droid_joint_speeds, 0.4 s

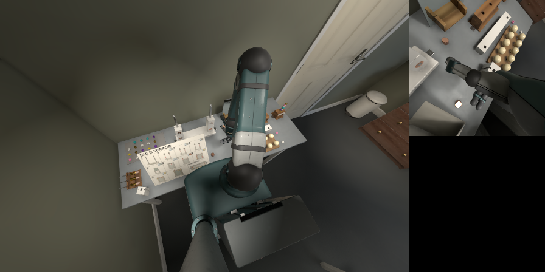R joints 23 52 129 5 73, 356 -85 169, -1 63 -78, -13 -77 -62, 0, tips 107 39 68, 20 40 112, 5 40 110. Torso joints 875. Base. Head -18 62. Camera 1 153 1028, 45 -14 -88, -31 -95 0

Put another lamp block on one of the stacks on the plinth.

[0.13, 0.06, 0.08, -0.17, 0.58, 0.99, 0.000, 0.000, 0.000, 0.000, 0.000, 0.000, 0.000, 0.000, 0.000, 0.000, 0.000, 0.000, 0.000, 0.00, 0.00]
